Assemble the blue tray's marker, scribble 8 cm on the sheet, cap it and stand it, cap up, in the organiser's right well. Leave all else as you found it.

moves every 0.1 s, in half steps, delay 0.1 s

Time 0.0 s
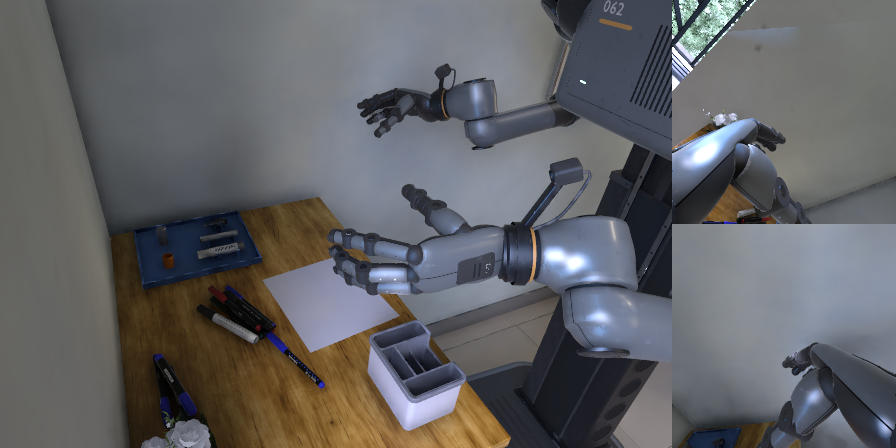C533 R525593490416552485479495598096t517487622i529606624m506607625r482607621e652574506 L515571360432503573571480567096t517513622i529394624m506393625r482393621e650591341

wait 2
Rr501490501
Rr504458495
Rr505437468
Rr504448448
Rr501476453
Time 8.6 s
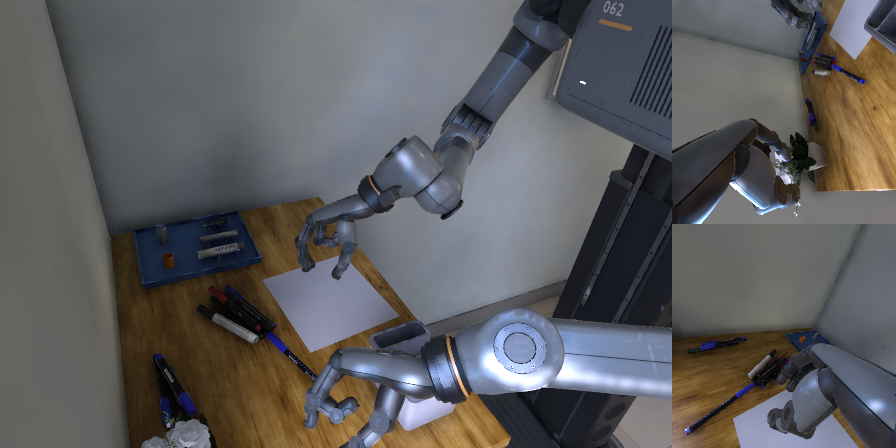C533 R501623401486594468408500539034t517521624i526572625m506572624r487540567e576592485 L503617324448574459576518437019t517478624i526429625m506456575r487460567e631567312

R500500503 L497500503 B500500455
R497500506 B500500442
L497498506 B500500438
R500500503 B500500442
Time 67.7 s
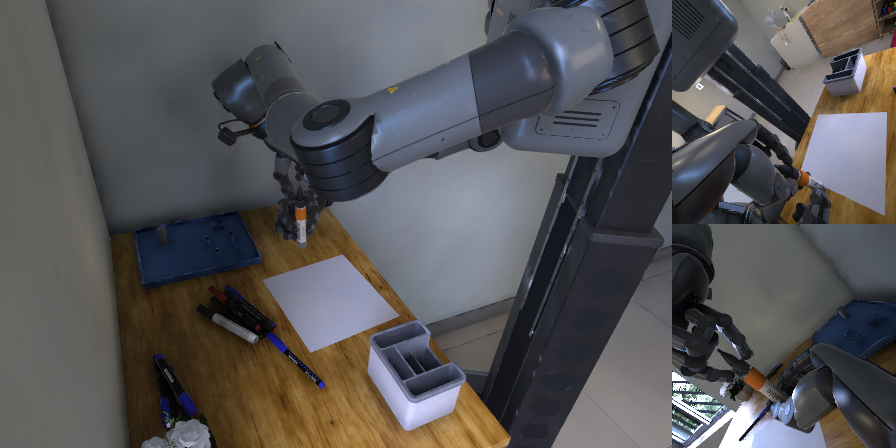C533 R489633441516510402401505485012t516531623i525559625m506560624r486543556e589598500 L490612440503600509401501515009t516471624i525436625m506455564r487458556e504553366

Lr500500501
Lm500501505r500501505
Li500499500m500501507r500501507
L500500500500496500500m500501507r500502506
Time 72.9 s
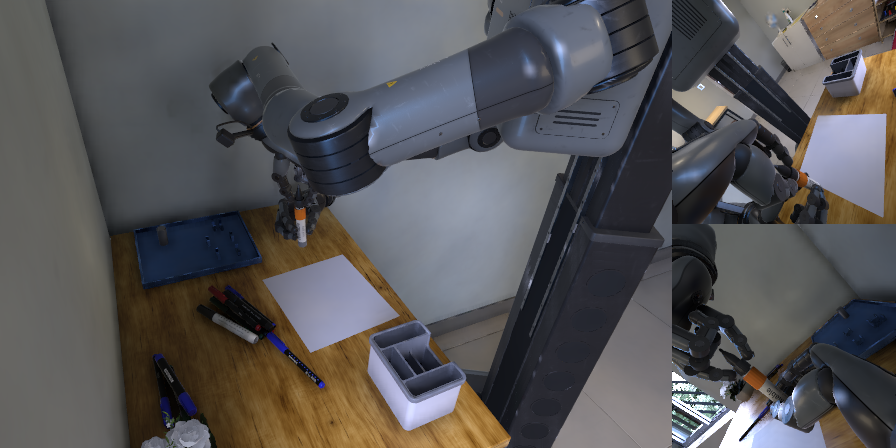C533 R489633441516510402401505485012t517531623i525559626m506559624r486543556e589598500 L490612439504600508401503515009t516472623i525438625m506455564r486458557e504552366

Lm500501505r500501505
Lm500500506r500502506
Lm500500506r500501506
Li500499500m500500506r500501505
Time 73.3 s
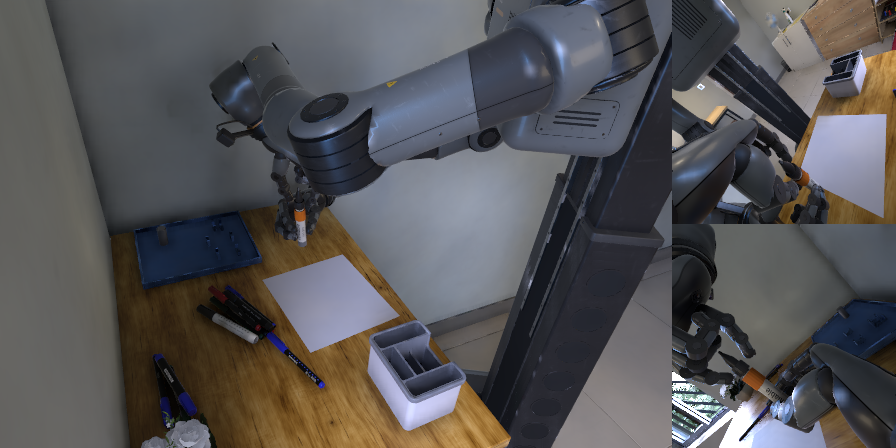C533 R489633441516510402401505485012t517531623i525559626m506559624r486543556e589598500 L490612439504600508401503515014t516475623i525433625m506456570r487460563e504552366

L500500500500498500500
L499500499501478496500m500500503r500500502e503500486
L497500497501454493500t501500500
Rt501516495 L496500496498430493500m500500501
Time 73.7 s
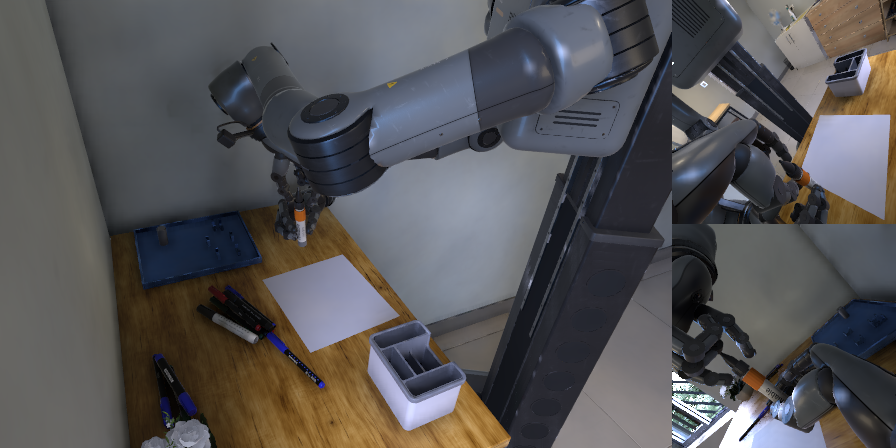C533 R489633441516510402401505485012t517531623i525559626m506559624r486543556e589598500 L489612440505600509400505503014t516475623i525432625m506456574r487460566e505552363

L497500497497412492500
L497500497497404492500e534508422
L497500497497402492500
L499498496497402489500
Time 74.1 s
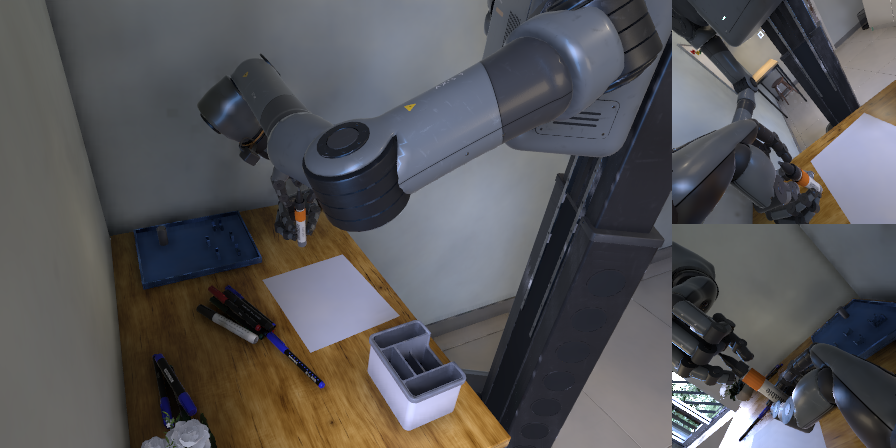C533 R489633441516510402401505485012t517531623i525559626m506560624r486543556e589598500 L489613439504600509420509441014t517475623i525432625m506456575r487460566e512554347

L499500496497402489500
L499500496497402492500
L499502496497402492500
L501500496497404492500
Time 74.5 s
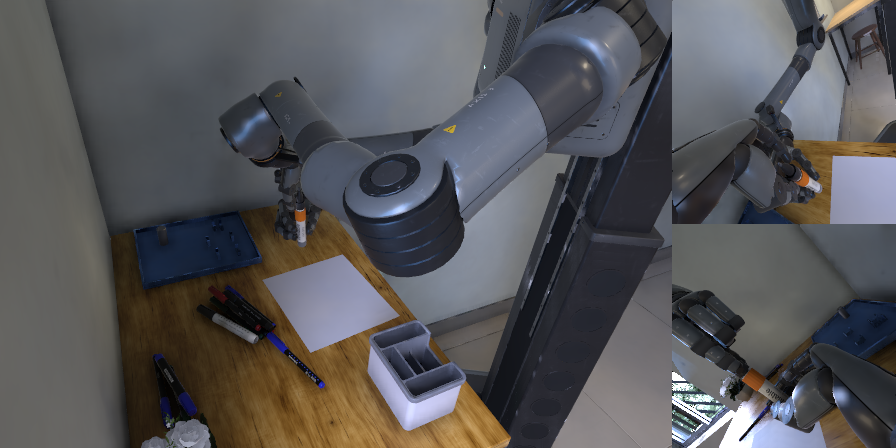C533 R489633441516510402401505485012t517531623i525559626m506560624r486543556e589598500 L488613438506599509482509402014t517475623i525432625m506456575r487460566e522554332

L504500499497408492500
L504500499498406493500
L503500500497402494500
L501500499496402493500
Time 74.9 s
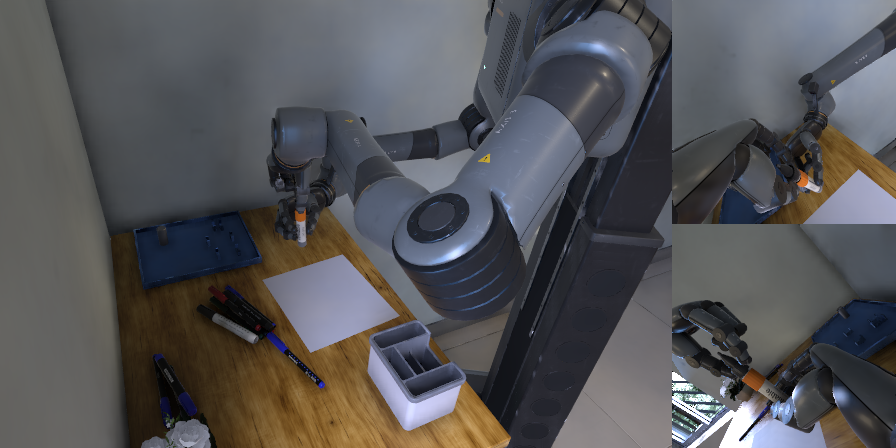C533 R489633441516510402401505485012t517531623i525559626m506560624r486543556e589598500 L489613438506599510559504419014t517475623i525432625m506456575r487460566e534565330

L501498499496402493500
L501500499494400492500
L501500499494402492500t500498500i500502500
L504500499494418494500t500495500i500504500
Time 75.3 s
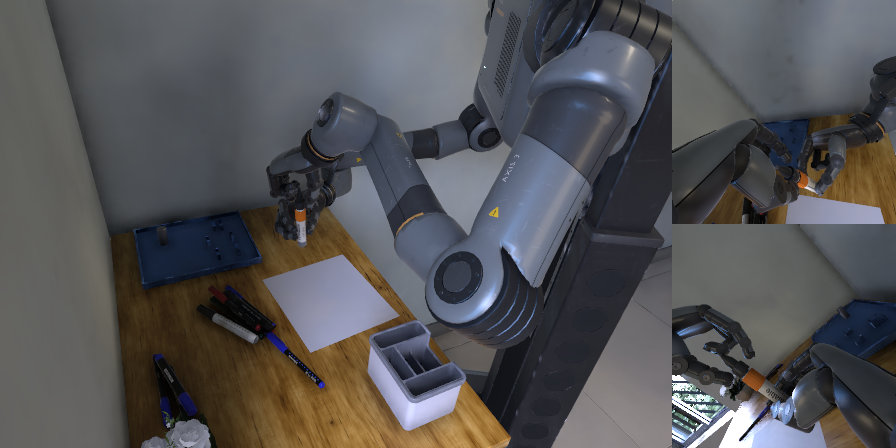C533 R489633441516510402401505485012t517531623i525559626m506560624r486543556e589598501 L489613437506599511596498471014t517475623i525432625m506456575r487460566e543583343

L504500499494438494500i500504500
L503500500497464497500t500496500i500505500
L500500500497488500500t500496500i500505500
Li500505500
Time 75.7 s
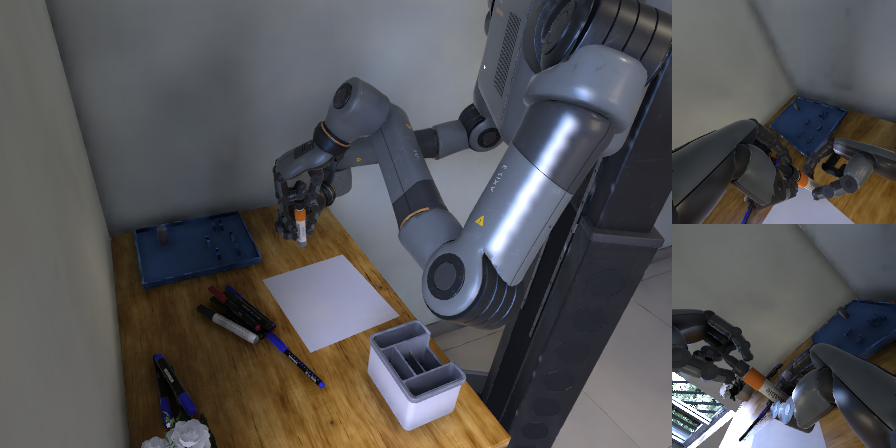C533 R489633441516510402401505485012t517531623i525559626m506559624r486543556e589598501 L489613437505599510599494509007t517470624i525438625m506456575r487460566e544588352

L500498500499502501500t500499500i500501500
L500500500500520503500t501495498i500504498m500500499r500500499
L499500501501544504500t501491498i499508497m500500497r500500497
L497500500503568506500e490458429
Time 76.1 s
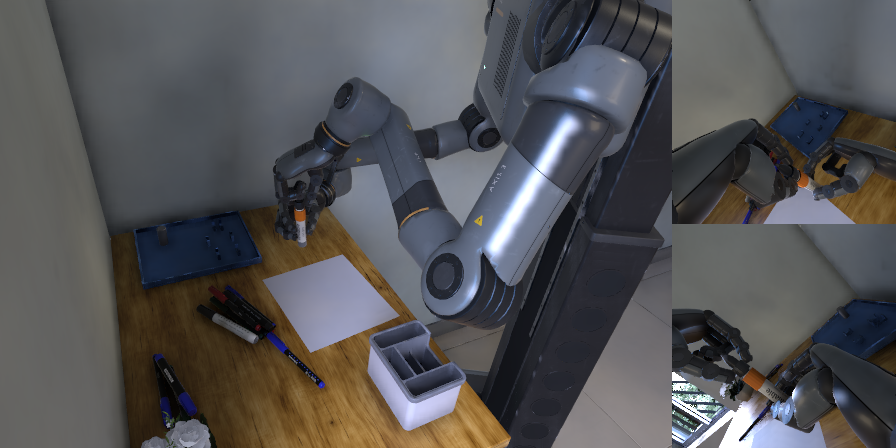C533 R489633441516509402401505485012t517531623i525559626m506559624r486543556e589598500 L489613437505599509600496493005t517469623i525439625m506456574r487460565e543586348

L497498500504588507500t500492498m500500497r500500497
L497498500506596508500t501492498i499508498m500500497r500500497
L497498503507598510500m500500497
L499498504507598510500i499509497m500500497r500500497
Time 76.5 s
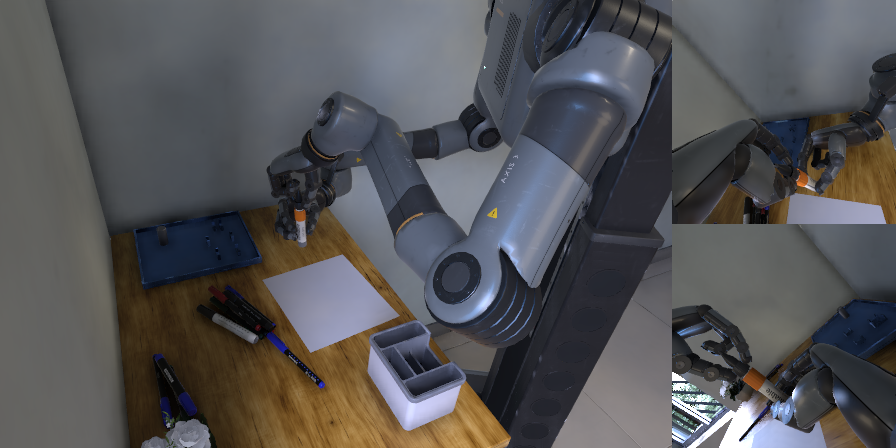C533 R489633441516510402401505485012t517531623i525559626m506559624r486543556e589598500 L489613437505599509578502438005t516469623i525439625m506456570r487460562e538572332

L499498504506598508500
L497498503506596508500m500500497r500499497
L496498501506592508500
L497498503506590508500
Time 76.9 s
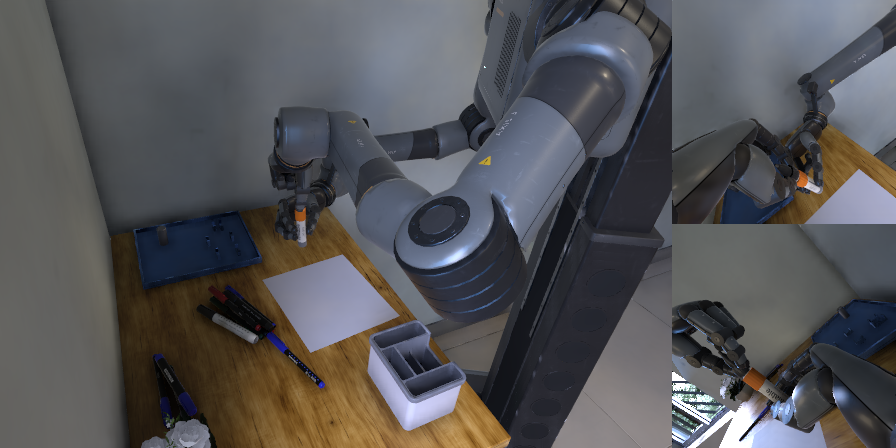C533 R489633441516510402401505485012t517531623i525559626m506559624r486543556e589598500 L488613438505599509517508402005t516469623i525440625m506456567r487459559e524553330

L501498504504594507500m500500497r500499499
L503496506504600507500
L503496506506600508500
L503498506506600508500
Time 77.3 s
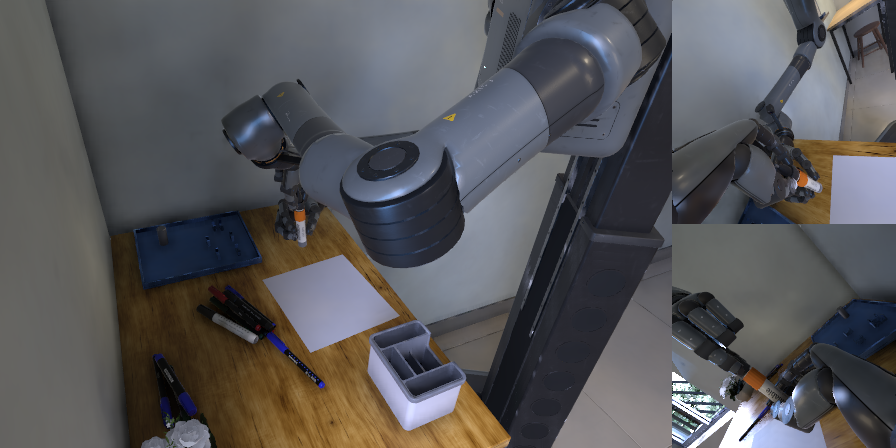C533 R489633441516510402401505485012t517531623i525559626m506559624r486543556e589598500 L489613439505599510440511420005t516469623i525440625m506456564r487458557e514552342

L503498503503600508500
L503498503503600508500
L506498503504598510500t502492498i500507498m500499500r500499499
L504498501503586508500t501496499i500503499e473484565
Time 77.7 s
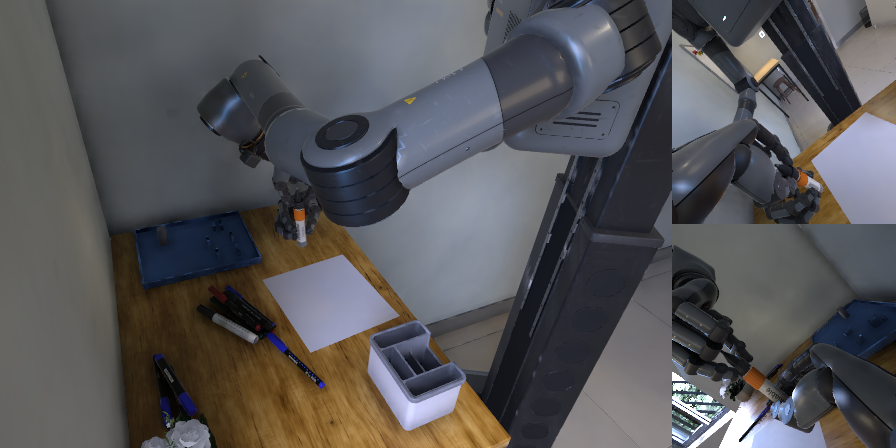C533 R489633441516510402401505485012t517531623i525559626m506559624r486543556e589598500 L489613439505599511402507482005t516469623i525440625m506456564r487458557e506552359

L503498500500568508500t500501500i500499500m500501500r500501500
Rt503516495i500490496m500494497 L501498501499540504500m500501500r500501501
L501500501499516501500t500502500i500499500
L501500499t500502500i500499500
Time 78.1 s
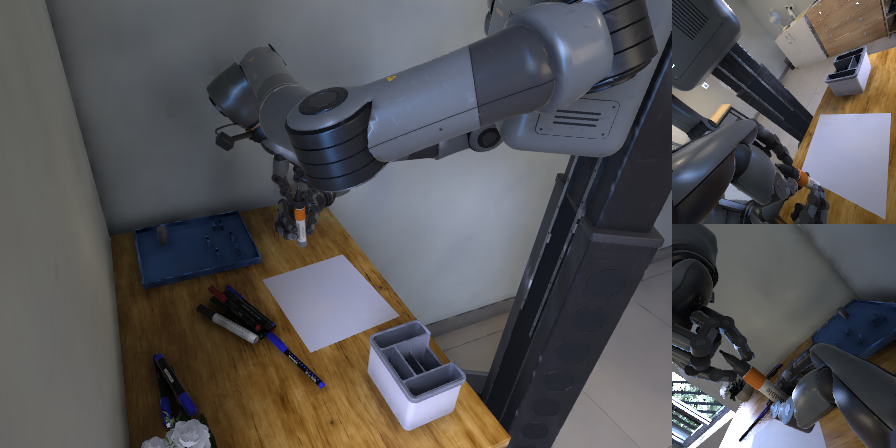C533 R489633441516510402401505485012t517531623i525559625m506559624r486543556e589598501 L489613439505599510401504515007t517471624i525438625m506456564r487458557e503550366

Lt500504500i501496500
Lt500504500i500495500m500500505r500501504
Lm500500506r500501505
Lt500501500m500500506r500502506
